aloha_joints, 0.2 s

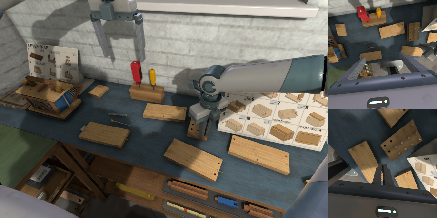R joints 110 36 -120 116 97 -67 29, 543 -182 99, 1 0 -100, 70 -71 1, 6. L joints 119 28 -94 91 -64 100 -116, 592 131 377, 0 0 -100, 0 -100 0, 128. Torso joints 711. Base. Camera 123 -168 636, 67 23 -70, 29 -96 -4
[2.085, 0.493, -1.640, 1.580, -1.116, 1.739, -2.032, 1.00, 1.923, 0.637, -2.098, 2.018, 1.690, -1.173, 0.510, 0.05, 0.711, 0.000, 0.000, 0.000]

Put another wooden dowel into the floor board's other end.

[2.084, 0.493, -1.641, 1.579, -1.117, 1.738, -2.033, 1.00, 1.952, 0.774, -2.154, 2.241, 1.597, -1.167, 0.607, 0.00, 0.711, 0.000, 0.000, 0.000]
